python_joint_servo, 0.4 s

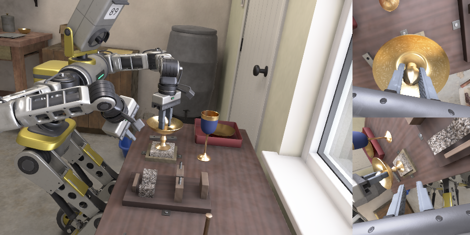R joints 91 109 -75 122 -48 76 -141, 305 -332 167, 29 62 -73, -30 -66 -69, 22. L joints 102 -14 -86 66 100 -96 -131, 389 -151 127, 0 0 -100, -53 -85 0, 28. Torso joints 239. Base. Camera 430 -1142 550, 0 93 -37, 100 4 9
right.servo_j([1.591, 1.904, -1.302, 2.132, -0.837, 1.329, -2.467])
right.gripper.move(0.022)
left.servo_j([1.779, -0.250, -1.493, 1.155, 1.747, -1.674, -2.283])
left.gripper.move(0.028)
torso.move(0.239)
base.move(0.000, 0.000, 0.000)

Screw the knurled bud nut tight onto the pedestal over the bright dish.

left.servo_j([1.751, -0.254, -1.457, 1.154, 1.705, -1.702, -2.773])
left.gripper.move(0.000)
